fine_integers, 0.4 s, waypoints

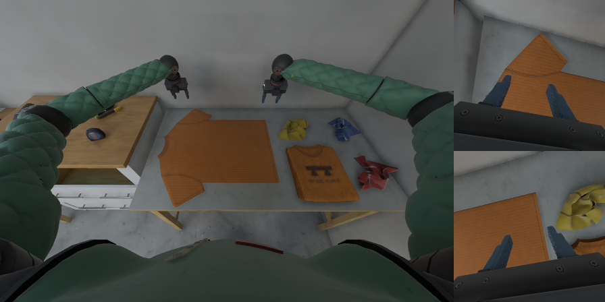R 871 -240 1048, 22 0 -98, 0 -100 0, 65. L 950 274 1021, 27 0 -96, 0 -100 0, 65. Base. Head 0 53. Camera 141 0 1554, 60 0 -80, 0 -100 0
87105,-24014,104793,31184,6,3403,6490,94970,27398,102052,31106,-16,4207,6534,0,0,0,1,9192

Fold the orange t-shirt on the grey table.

91345,-24606,96445,31174,-13,3506,5490,100844,25491,94862,31090,-15,4383,5534,29,38,-3,-13,9187
